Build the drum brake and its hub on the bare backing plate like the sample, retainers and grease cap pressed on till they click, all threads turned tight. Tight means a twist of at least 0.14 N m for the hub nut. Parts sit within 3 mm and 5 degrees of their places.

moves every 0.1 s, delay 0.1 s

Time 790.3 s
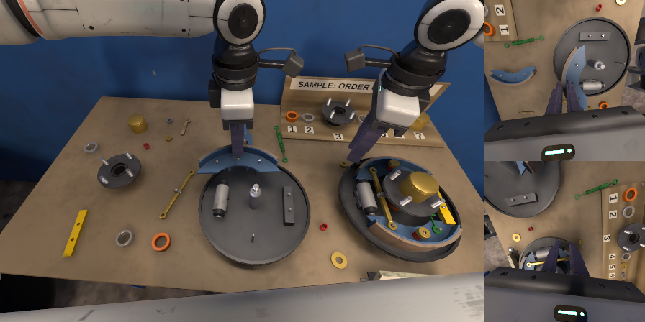C553 R562592328500600500540500592024e621518282 L502593332499600500498500400010e434516306 E496554

L517514503500505499500
L506508502
L501502501501501500500
hold
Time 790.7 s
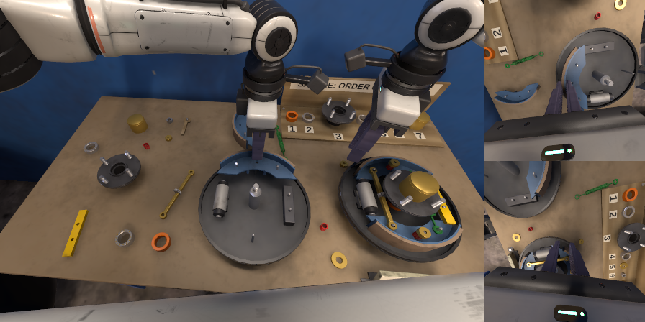C553 R562592328500600500540500592024e621518282 L508598333500600500491500400010e439519307 E496554

R501500500
hold
R500500500
L499500500499499500500
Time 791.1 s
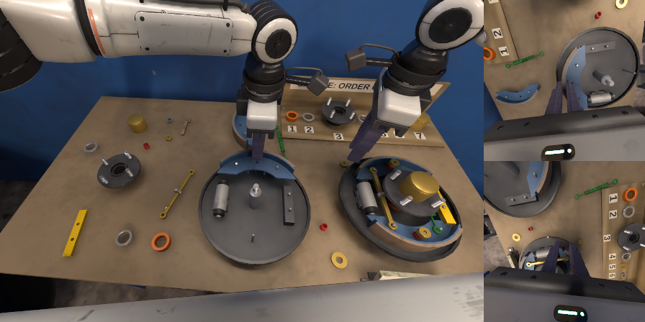C553 R562592328500600500540500592024e621518282 L508598333500600500491500400010e439518307 E496554

L499502500
L500505500
L500507500
L500508500
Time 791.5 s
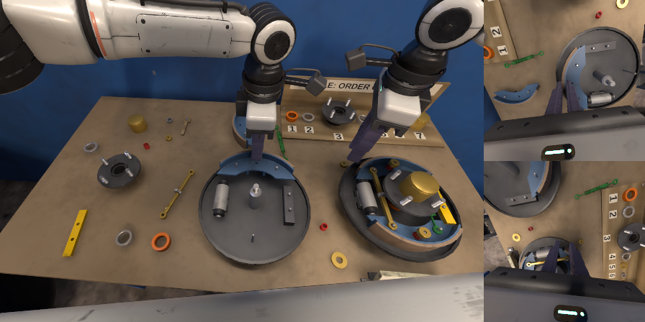C553 R562592328500600500540500592024e621518282 L508600333500600500491500400010e439520307 E496554

L500510501
L500511501
L500510500500499500500
L500507500
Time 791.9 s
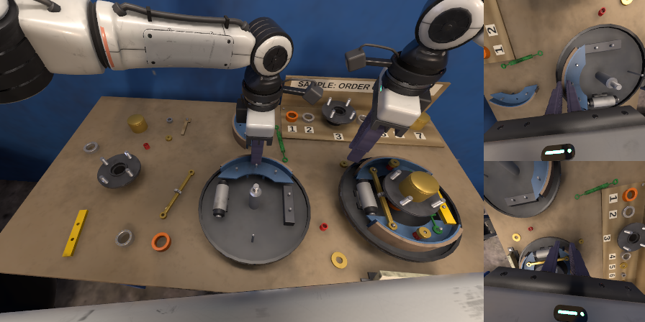C553 R562592328500600500540500592024e621518282 L508604334500600500491500400010e439522307 E496554

L500504499
hold
L500500499
hold
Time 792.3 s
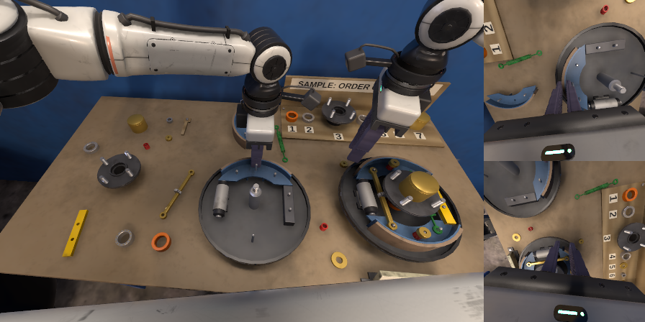C553 R562592328500600500540500592024e621518282 L508607334500600500492500400010e439523308 E496554

hold
L500501499500500500510
L500501500500500500505
hold
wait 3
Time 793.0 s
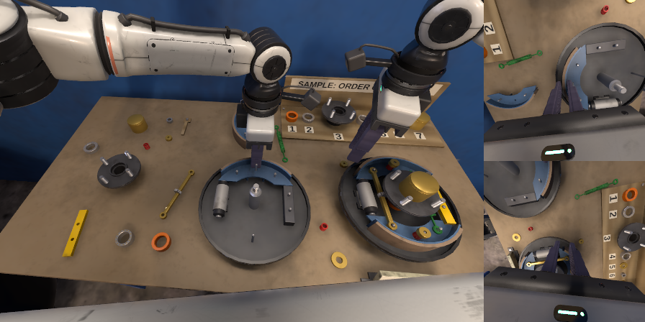C553 R562592328500600500540500592024e621518282 L508607334500600500492500400015e439523308 E496554

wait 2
L499489499
L499478501500502500500e498486498
L497475507501508500500
L495480515502513500511
